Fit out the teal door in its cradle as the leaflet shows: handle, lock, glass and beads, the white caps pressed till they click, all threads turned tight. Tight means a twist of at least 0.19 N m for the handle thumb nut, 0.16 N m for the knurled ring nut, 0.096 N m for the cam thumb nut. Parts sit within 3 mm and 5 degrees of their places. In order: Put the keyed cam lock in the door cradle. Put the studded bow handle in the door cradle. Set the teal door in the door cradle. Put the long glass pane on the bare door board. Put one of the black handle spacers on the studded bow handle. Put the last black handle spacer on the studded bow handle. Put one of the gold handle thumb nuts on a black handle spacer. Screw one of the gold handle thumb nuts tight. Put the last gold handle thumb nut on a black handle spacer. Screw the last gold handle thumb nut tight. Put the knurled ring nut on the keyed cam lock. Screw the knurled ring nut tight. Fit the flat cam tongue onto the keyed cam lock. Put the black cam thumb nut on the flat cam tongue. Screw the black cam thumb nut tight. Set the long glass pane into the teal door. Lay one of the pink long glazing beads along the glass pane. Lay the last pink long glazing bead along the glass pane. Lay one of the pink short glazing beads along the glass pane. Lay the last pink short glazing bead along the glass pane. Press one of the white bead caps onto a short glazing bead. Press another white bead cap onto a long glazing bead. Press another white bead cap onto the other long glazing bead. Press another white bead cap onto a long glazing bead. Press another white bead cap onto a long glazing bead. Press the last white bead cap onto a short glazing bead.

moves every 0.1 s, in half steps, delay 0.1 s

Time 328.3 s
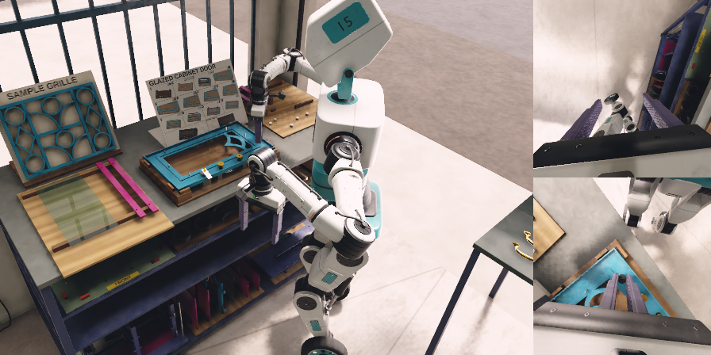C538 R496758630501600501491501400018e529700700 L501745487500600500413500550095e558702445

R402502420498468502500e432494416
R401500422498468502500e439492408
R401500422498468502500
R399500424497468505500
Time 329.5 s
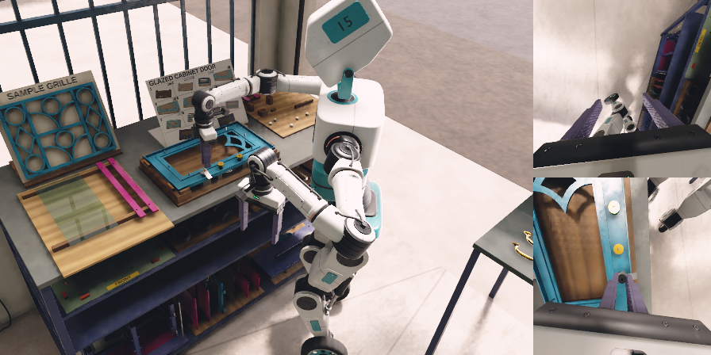C538 R450760592500600500543500410018e503699645 L501745487500600500413500550095e558702445

R500500502
hold
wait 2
R498500498
R495500497
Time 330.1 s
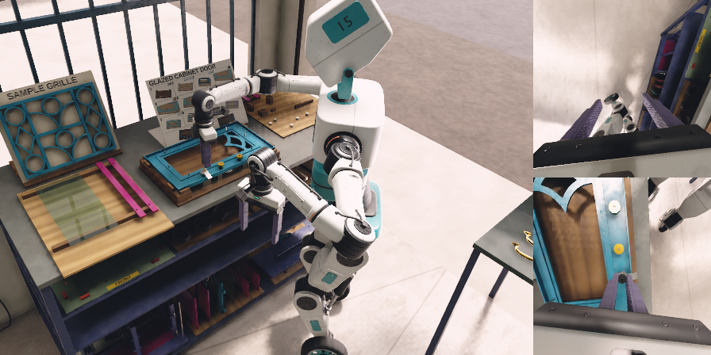C538 R450760592500600500543500410018e503699645 L501745487500600500413500550095e558702445

R495502495
R495502495
R495504497
R493504497
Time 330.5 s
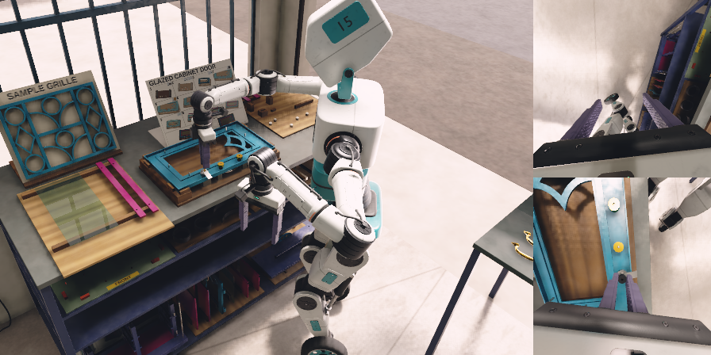C538 R449761591500600500543500410018e503699643 L501745487500600500413500550095e558702445

R495504497
R497504496
R500506498
R500508500
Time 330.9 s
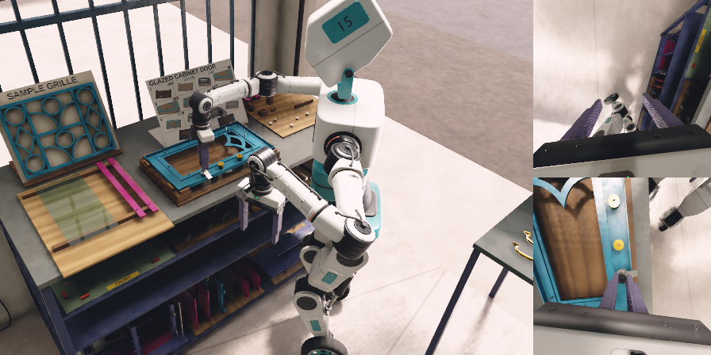C538 R448761591500600500543500410018e503699642 L501745487500600500413500550095e558702445

R500508500
R500508500
R500508500
R500508500
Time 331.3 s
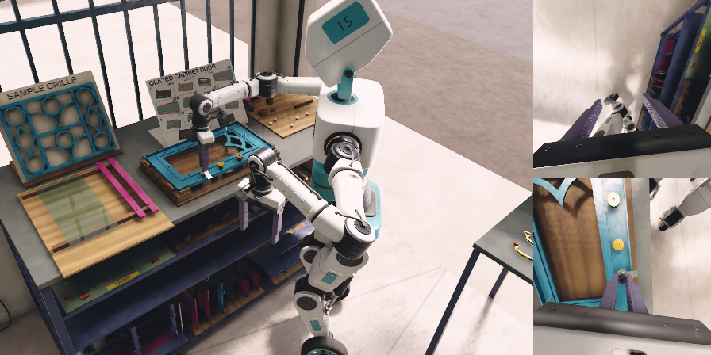C538 R448763590500600500543500410018e503700642 L501745487500600500413500550095e558702445

R500508500
hold
hold
R500502500500522500500
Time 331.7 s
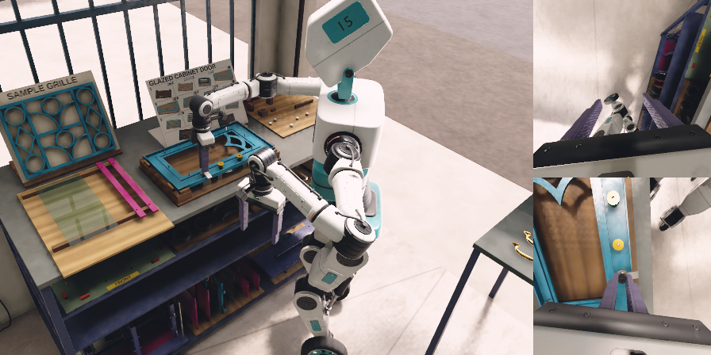C538 R448764590500600500543500410018e503701642 L501745487500600500413500550095e558702445

R500502500500558500500
R500502500500584500500
R500502500500594500500
R500502500500594500500
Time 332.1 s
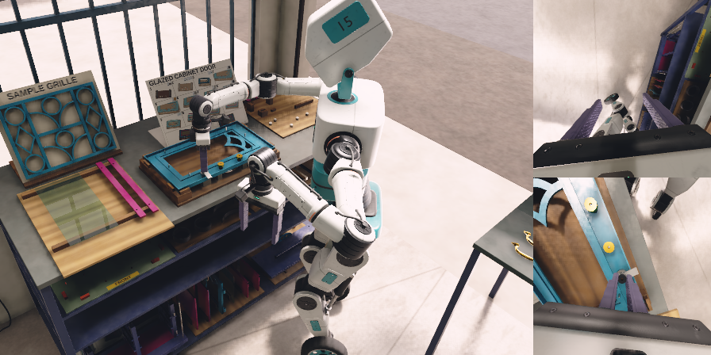C538 R448764590500600500508500400018e503701642 L501745487500600500413500550095e558702445

R500502500500594500500
R500502500500594500500
R500502500502594500500
R500502500500594500500
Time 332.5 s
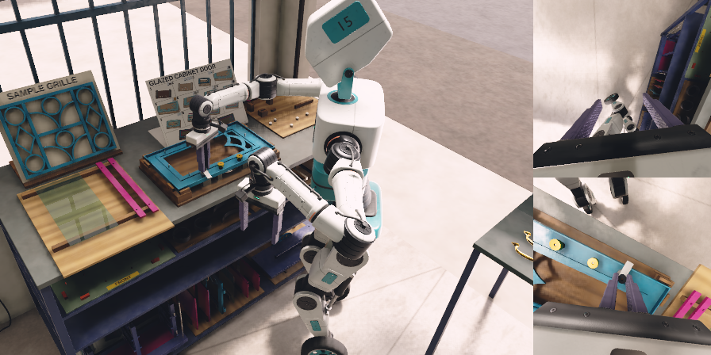C538 R448764591500600500441500419018e503703642 L501745487500600500413500550095e558702445

R500502500500592500500
R500502500500592500500
R500502500500594500500
R500502500500594500500
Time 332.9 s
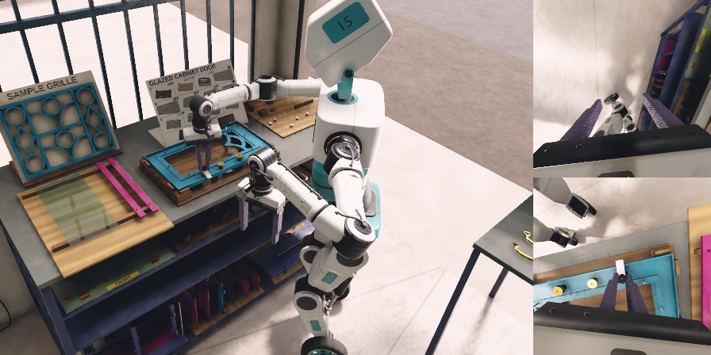C538 R448764591500600500403500477018e503704641 L501745487500600500413500550095e558702445

R500502500500594500500
R498504500500594500500
R498502500500594500500
R498502500500594500500
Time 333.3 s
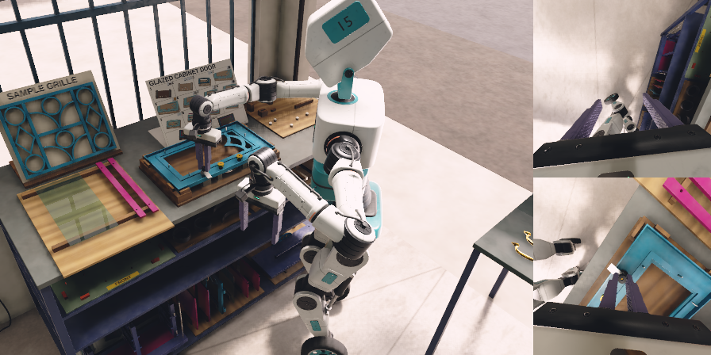C538 R448764591500600500411500546018e503706641 L501745487500600500413500550095e558702445

R498502500500592500500
R498502500500592500500
R498502500500594502500
R498502500500594502500
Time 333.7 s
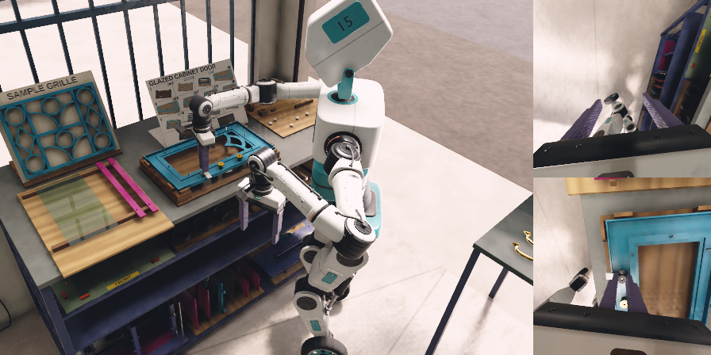C538 R448764591501600500462500592018e503707640 L501745487500600500413500550095e558702445

R498504500500594500500
R498502500500594500500
R498502500500594500500
R498502500500592500500
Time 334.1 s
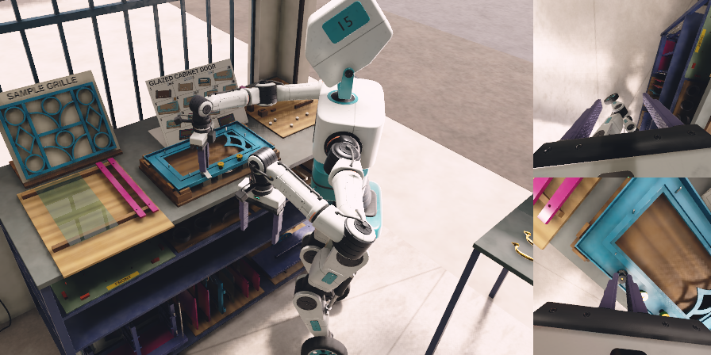C538 R448764590500600500531500595018e503709640 L501745487500600500413500550095e558702445

R498504500500592502500
R500502500500594502500
R500502500500594500500
R498502500500594500500
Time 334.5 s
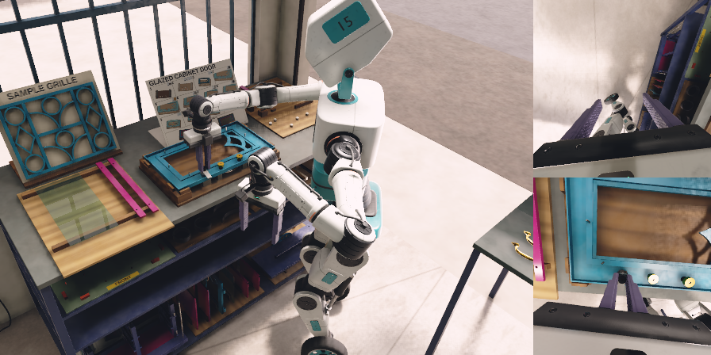C538 R448764590500600500585500552018e503712639 L501745487500600500413500550095e558702445

R500502500500594500500
R500502500500592500500
R500502500500592500500
R500504500500580500500
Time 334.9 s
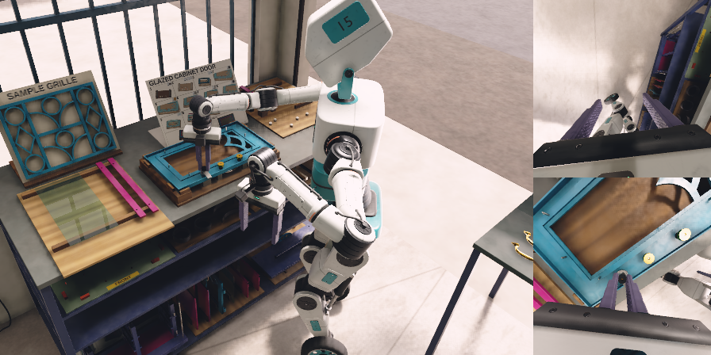C538 R448764590500600500599500484018e504714638 L501745487500600500413500550095e558702445

R500504500500544500500
hold
hold
R500500500500500500500
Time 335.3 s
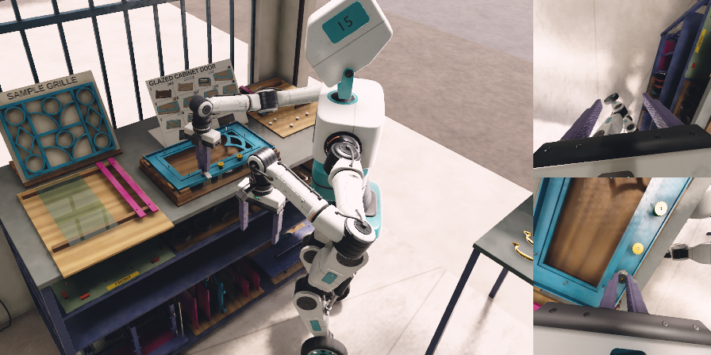C538 R448764590500600500586500449018e504715637 L501745487500600500413500550095e558702445

hold
hold
hold
R500500500500500500510
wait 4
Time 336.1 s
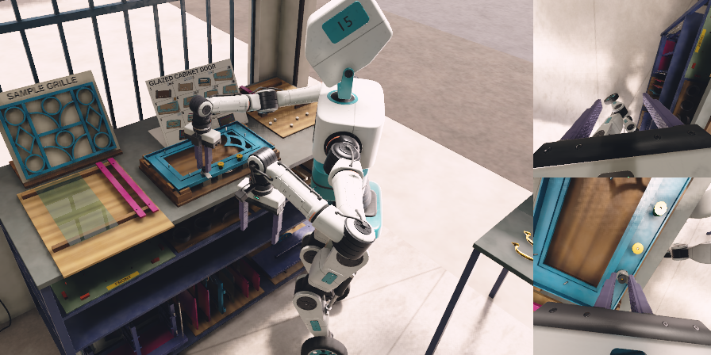C538 R448764590500600500586500449028e504715637 L501745487500600500413500550095e558702445

R500502500500470500500
R500502500500426500500
R500502500500398500500
R500500500500392500500
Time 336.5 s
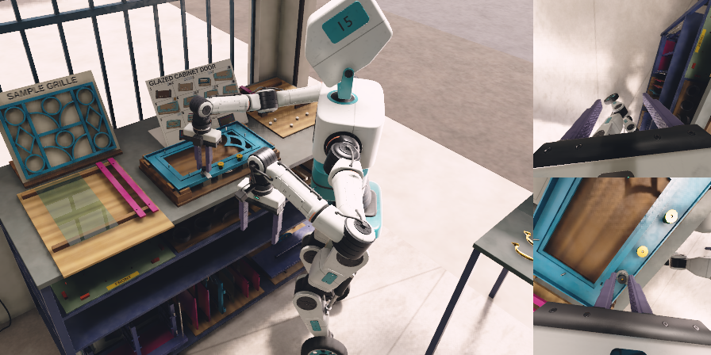C538 R448765591500600500596500473028e504715637 L501745487500600500413500550095e558702445

R500500500500392500500
R500500500500390500500e498488509
R500500500500390498500
R500500502500392498500
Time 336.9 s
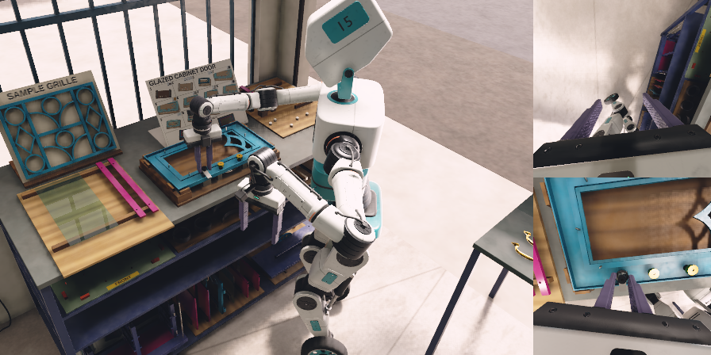C538 R448765590500600500585500552028e504713639 L501745487500600500413500550095e558702445

R500500500500392500500
R498498500500392500500
R500500500500390500500e497486505
R500500500500390500500
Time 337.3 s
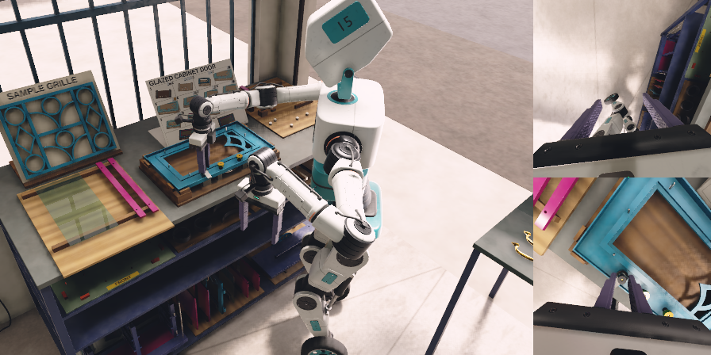C538 R448765591500600500520500598028e503711639 L501745487500600500413500550095e558702445

R500500500500392500500
R500500500500392498500
R500500500500392500500
R500500500500390500500
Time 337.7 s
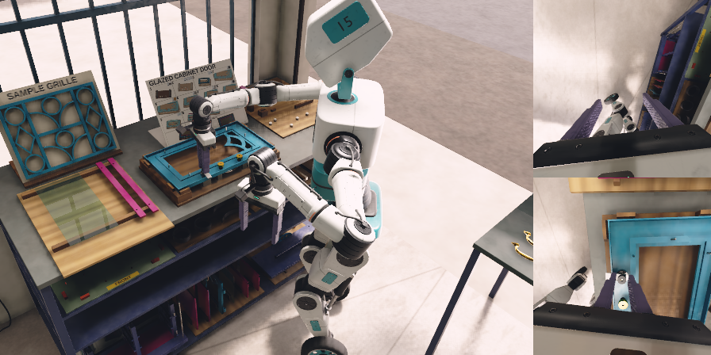C538 R448765591500600500442500581028e503709640 L501745487500600500413500550095e558702445

R500500500500390500500e498488502
R500500500500392500500
R500500500500392500500
R500500500500390500500
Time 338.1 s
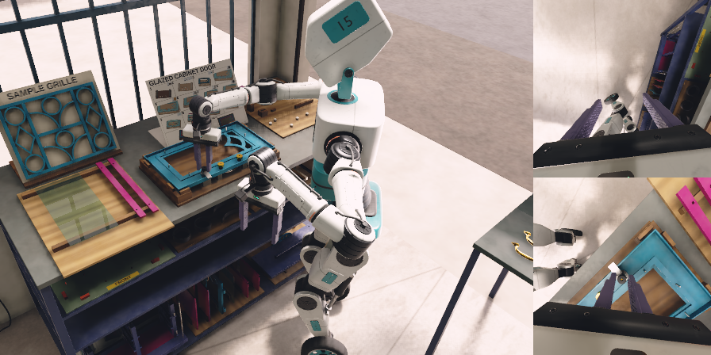C538 R448765591500600500401500512028e503707641 L501745487500600500413500550095e558702445

R500500500500390500500
R500500500500392500500
R500500500500392500500
R500500500500392500500e499488504
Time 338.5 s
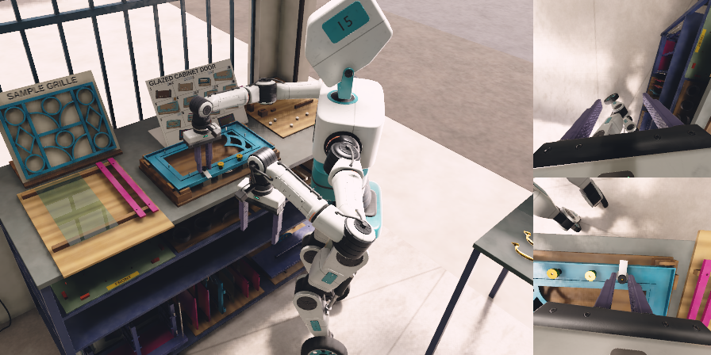C538 R448765591500600500424500435028e503707641 L501745487500600500413500550095e558702445

R500500500500392500500
R500500500500390500488
R500500500500390498500
R500500500500392498500
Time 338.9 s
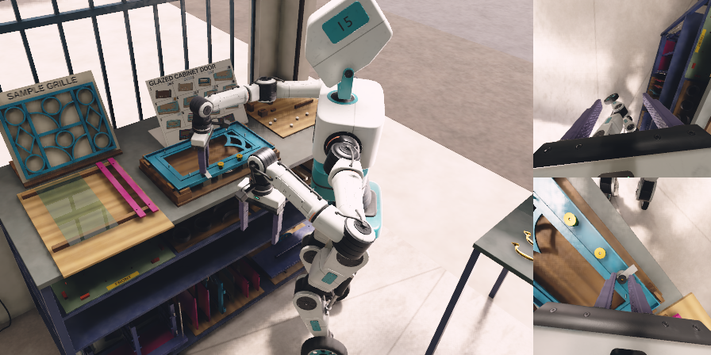C538 R448765591500600501496501400028e503705641 L501745487500600500413500550095e558702445

R500500500498420500500
R500500500498464500500
R500500500500520500500
R500500500500574500497e497496496
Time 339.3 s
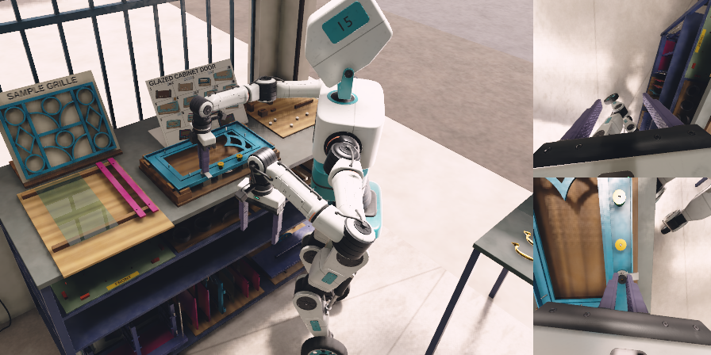C538 R448765591500600500550500413018e503705641 L501745487500600500413500550095e558702445

R500500500500604500500
R500500500500610500500
R500500500500610500500
R500500500500610500500
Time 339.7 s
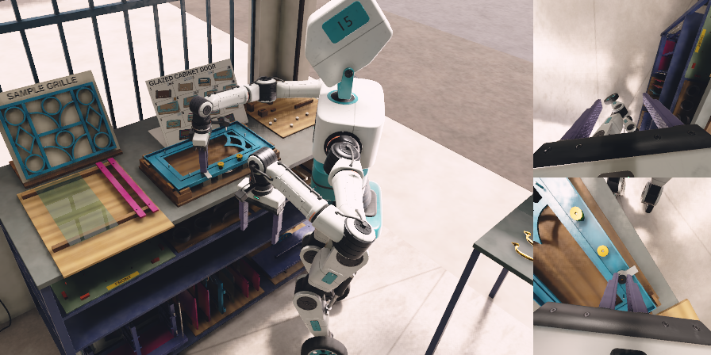C538 R448765591500600500485500401018e503706641 L501745487500600500413500550095e558702445

R500500500500610502500e498498500
R500500500500610502500
R498500500500610500500
R498498500500610500500
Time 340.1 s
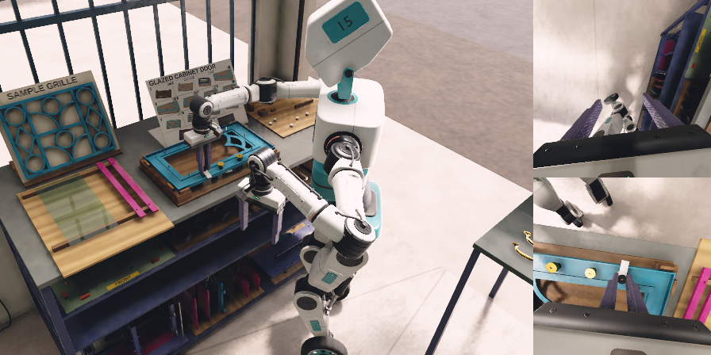C538 R448765591500600500417500444018e503706641 L501745487500600500413500550095e558702445

R500498500500610500500
R500498500500612502500
R500498500500612502500
R500498500500610500500e500500498
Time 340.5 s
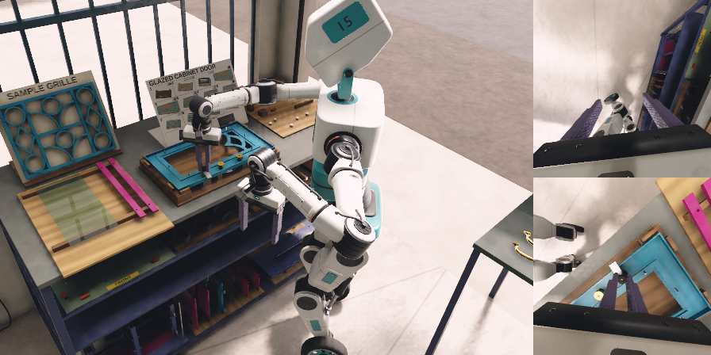C538 R448765590500600500403500524018e503708640 L501745487500600500413500550095e558702445

R500498500500610500500
R500498500500610500500
R500498500500610500500
R500498500500610500500
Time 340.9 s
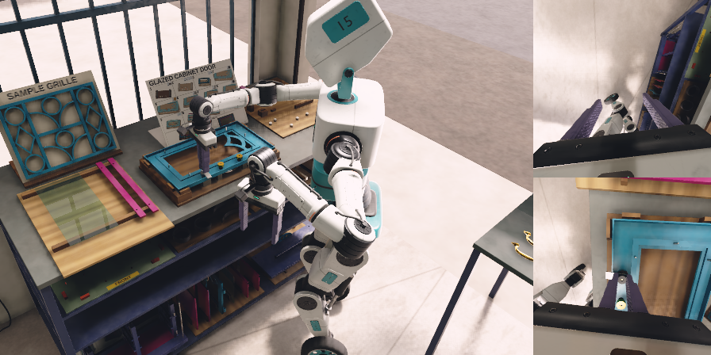C538 R448765590500600500452500588018e503710640 L501745487500600500413500550095e558702445

R500498500500610500500
R500498500502610500500e502500498
R500498500502610500500
R500498500500610502500
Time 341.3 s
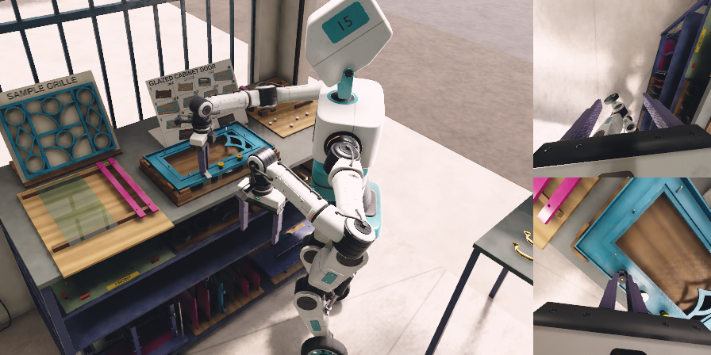C538 R448765590500600500533500594018e503711639 L501745487500600500413500550095e558702445

R500498502500610502500
R500498502500610500500
R500498500500612500500
R500498500500610500509e501504496
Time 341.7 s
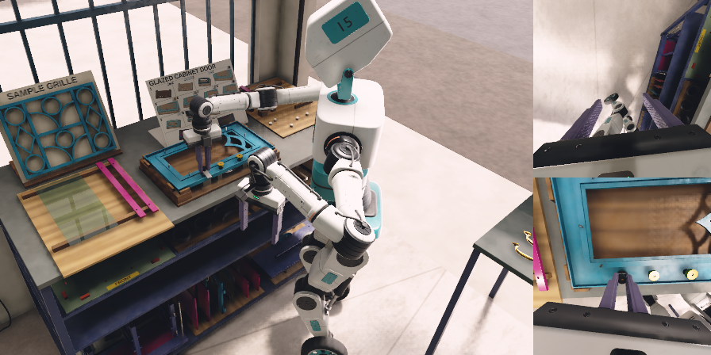C538 R448765590500600500592500539018e504713638 L501745487500600500413500550095e558703445

R500498500500610500500
R500498500500610500500
R500498500502582502500
R500500500502536500500
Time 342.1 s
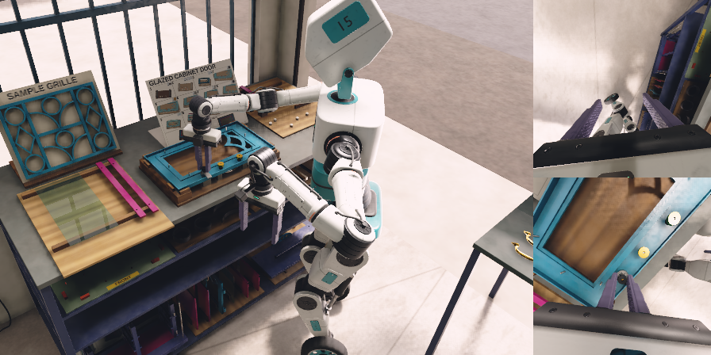C538 R448765591500600500591500458027e504715637 L501745487500600500413500550095e558702445

R500500500500508500500
hold
hold
hold
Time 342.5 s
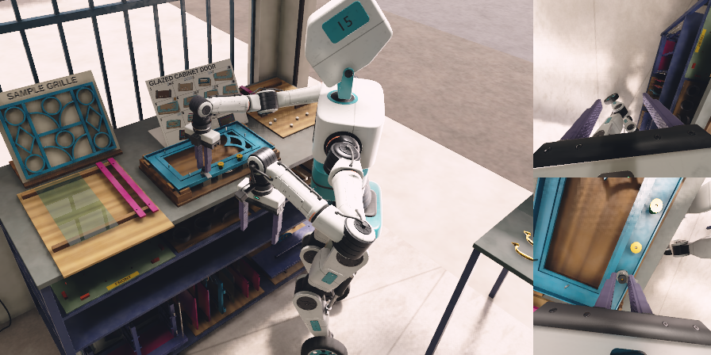C538 R448765591500600500583500444027e504716636 L501745487500600500413500550095e558702445

R500502500500454500500
R500500500500408500500
R500498500500390500500e496484509
R500500500500390500500
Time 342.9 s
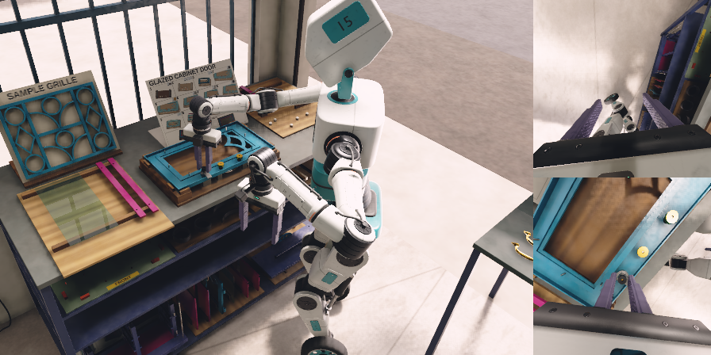C538 R448765591500600500597500475027e504715637 L501745487500600500413500550095e558702445

R500500500500390498500
R500500500500390498500
R500500500500390500500
R500500500500390500500
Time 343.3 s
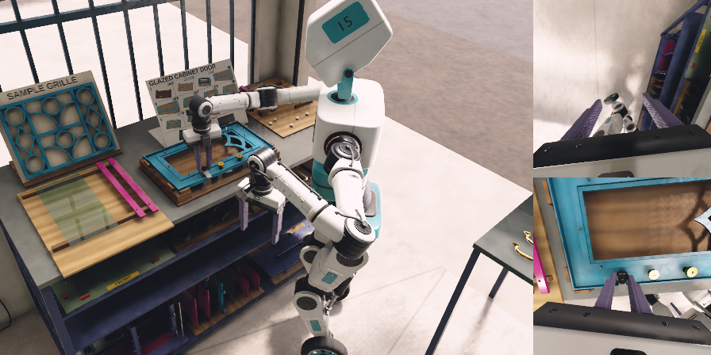C538 R448765591500600500584500554027e504712638 L501745487500600500413500550095e558702445

R500500500500390498500e499486504
R500500500500390498500
R500500500500390500500
R500500500500390500500
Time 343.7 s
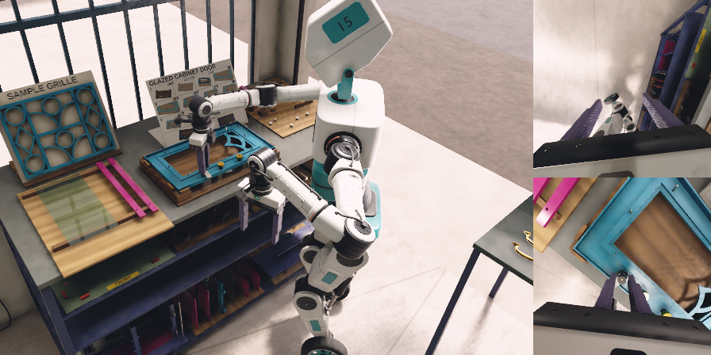C538 R448765591500600500516500599027e503710639 L501745487500600500413500550095e558702445

R500500500500390500500
R500500500500390500500e499488506
R500500500500390500500
R500498500500390500500
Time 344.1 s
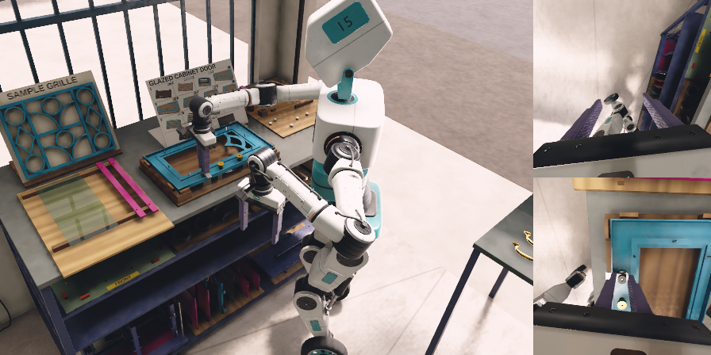C538 R448765591500600500438500578027e503709640 L501745487500600500413500550095e558702445

R500500500500390500500
R500500500500390500500
R500500500500390500500
R500500500500390500500
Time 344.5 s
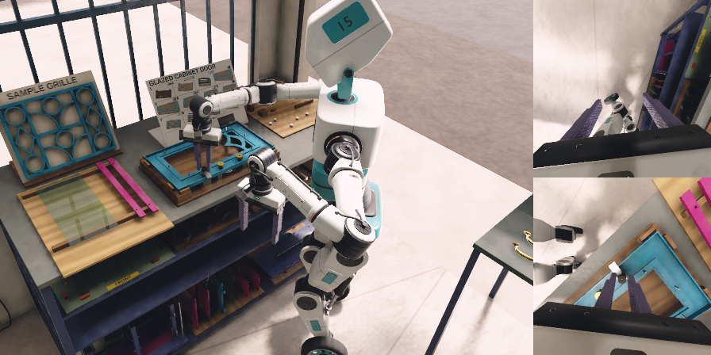C538 R448765591500600500400500507027e503708641 L501745487500600500413500550095e558702445

R500500500500390500500e499488504
R500500500500390500500
R500500500500390500500
R500500500500390500500
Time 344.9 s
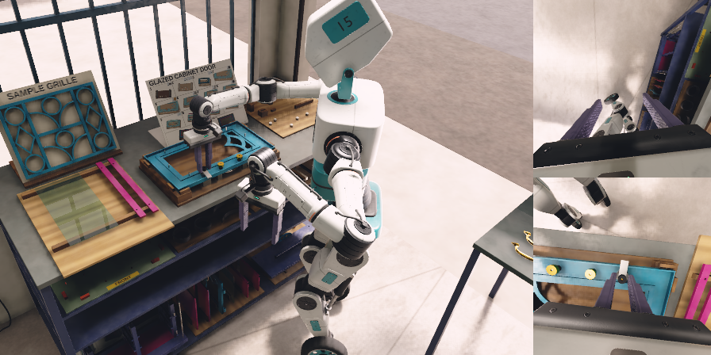C538 R448765591500600500428500431027e503706641 L501745487500600500413500550095e558702445

R498500500500390500500
R498500500500390500488
R500500500500390500500
R500500500500398500500e498490500
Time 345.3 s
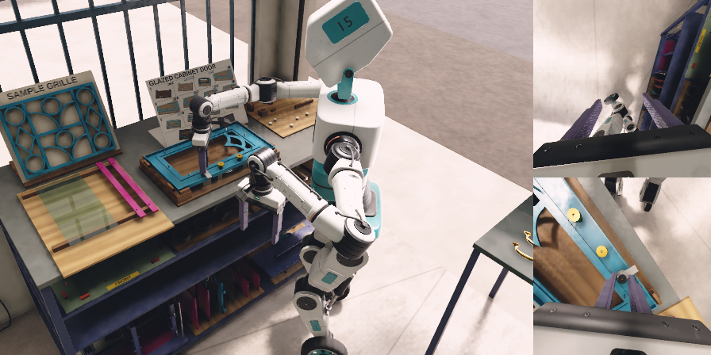C538 R448765591500600500502500400027e503706641 L501745487500600500413500550095e558702445

R500500500500436500500
R500498500500486500500
R500500500500544500500
R500500500500588500500
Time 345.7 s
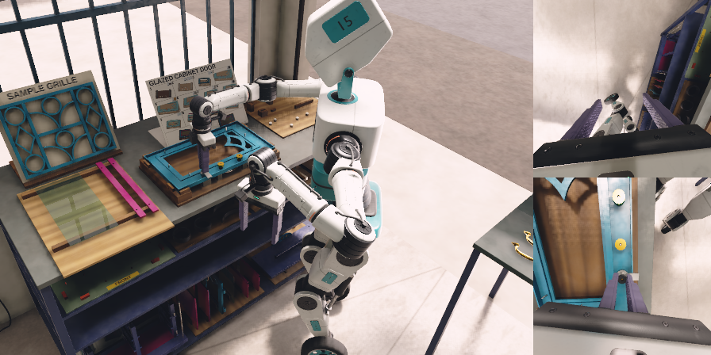C538 R448765590500600500548500412018e503705641 L501745487500600500413500550095e558702445

R500500500500606500500
R500500500500610500500
R500500500500610500500e503500504
R500500500500610500500
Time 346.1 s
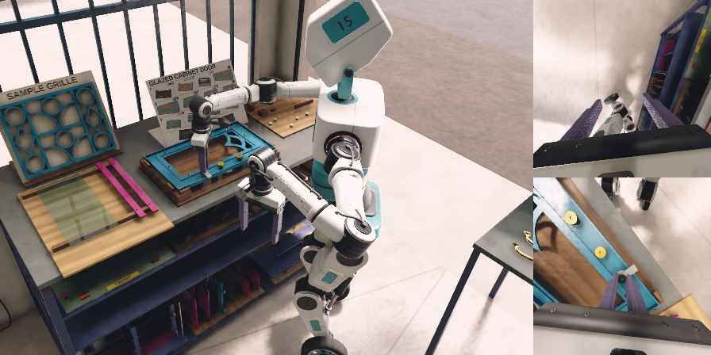C538 R448765591500600501477501403018e503706640 L501745487500600500413500550095e558702445

R500500500500610500500
R500500500500610502500
R500500500500610502500
R500500500500612500500e500502498
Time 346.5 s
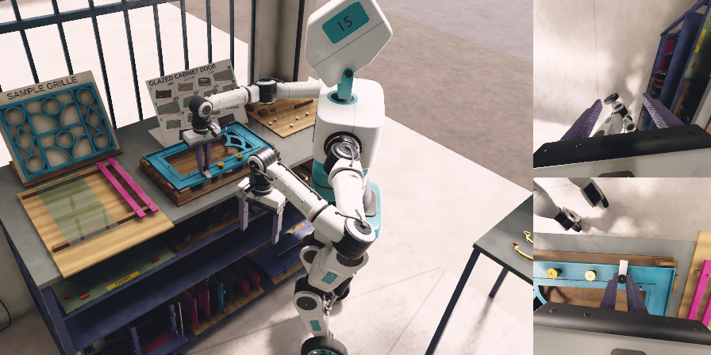C538 R448765591500600500412500452018e503707640 L501745487500600500413500550095e558702445

R500500500500612500500
R500500500500610502500
R500498500500610502500
R498498500500610500500
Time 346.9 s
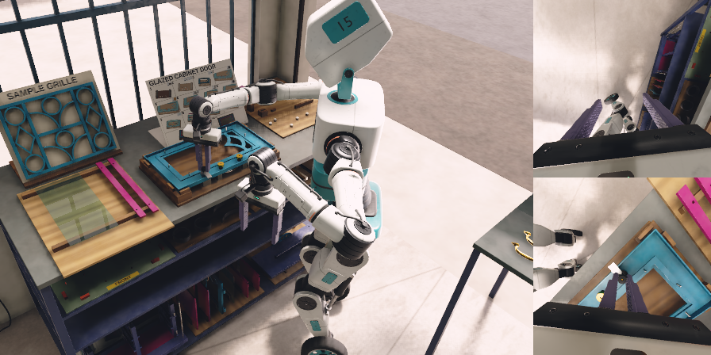C538 R448765591500600500405500533018e503708640 L501745487500600500413500550095e558702445

R498498500500610500500e499498496
R500500500500610502500
R500498500500610502500
R498498500500610500500
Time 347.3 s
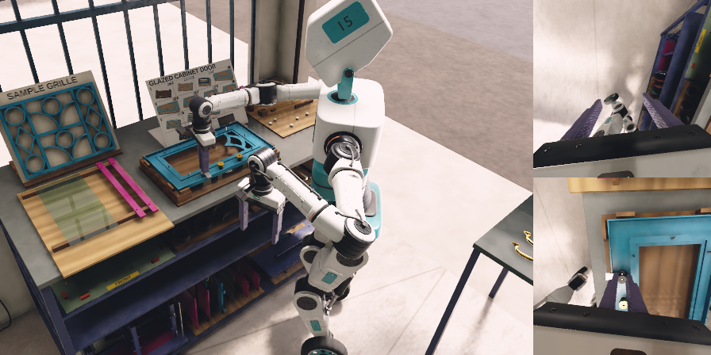C538 R448765590500600500460500592018e503709640 L501745487500600500413500550095e558702445

R498498500500610500500
R498498500500610502500
R500498500500610502500e500506498
R500498500500610500500
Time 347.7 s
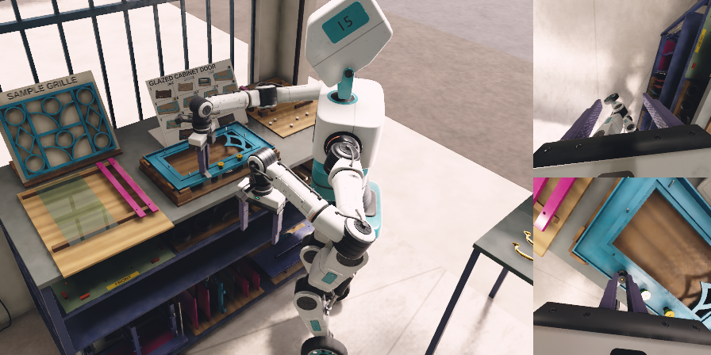C538 R448765590500600500541500591018e503712639 L501745487500600500413500550095e558702445

R500498502500610500500
R500498502500612500500e500504498
R500498500500612500500
R500498500500610500509
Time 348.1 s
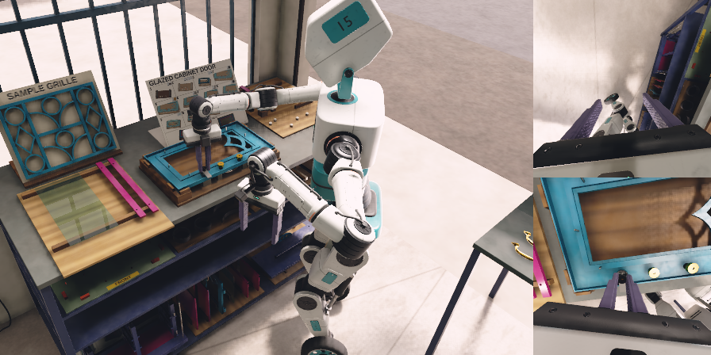C538 R448765590500600500595500531018e504713638 L501745487500600500413500550095e558702445

R500498500502610502500
R500498502502602502500
R502500500500564500500
hold
